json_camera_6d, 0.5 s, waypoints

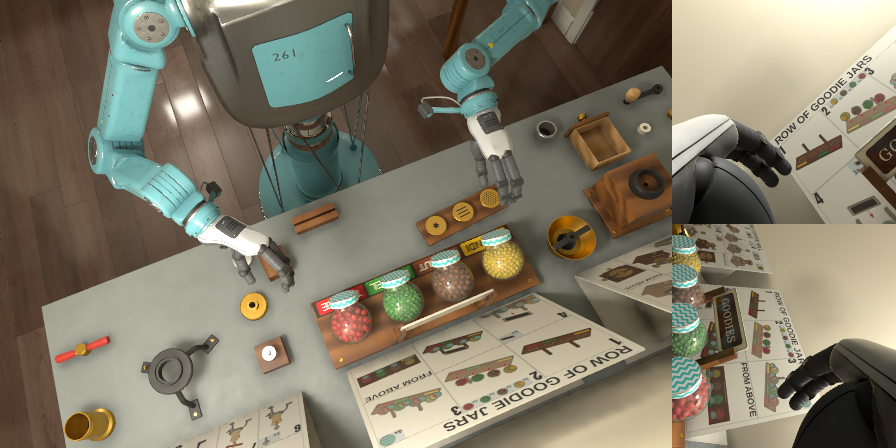R -117 96 837, 31 81 50, 84 1 -54, 68, tips 15 5 124, 21 89 126, 4 88 126. L 286 -64 871, 24 83 49, -22 -45 87, 65, tips 15 -6 124, 22 -87 125, 4 -87 125. Base. Camera 1853, -6 -35 -94
{"right": {"position": [-0.117, 0.096, 0.837], "rotation": [0.446, -0.585, 0.678, 0.841, 0.014, -0.541], "gripper": 0.068, "thumb": [0.015, 0.005, 0.124], "index": [0.021, 0.089, 0.126], "middle": [0.004, 0.088, 0.126]}, "left": {"position": [0.286, -0.064, 0.871], "rotation": [-0.945, 0.318, -0.073, -0.218, -0.450, 0.866], "gripper": 0.065, "thumb": [0.015, -0.006, 0.124], "index": [0.022, -0.087, 0.125], "middle": [0.004, -0.087, 0.125]}, "base": [0.000, 0.000, 0.000]}

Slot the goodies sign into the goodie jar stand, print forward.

{"right": {"position": [-0.117, 0.097, 0.837], "rotation": [0.446, -0.584, 0.678, 0.841, 0.014, -0.541], "gripper": 0.069, "thumb": [0.015, 0.005, 0.124], "index": [0.021, 0.089, 0.126], "middle": [0.004, 0.088, 0.126]}, "left": {"position": [0.289, -0.067, 0.874], "rotation": [-0.944, 0.323, -0.067, -0.215, -0.451, 0.866], "gripper": 0.065, "thumb": [0.015, -0.006, 0.124], "index": [0.022, -0.087, 0.125], "middle": [0.004, -0.087, 0.125]}, "base": [0.000, -0.001, 0.000]}
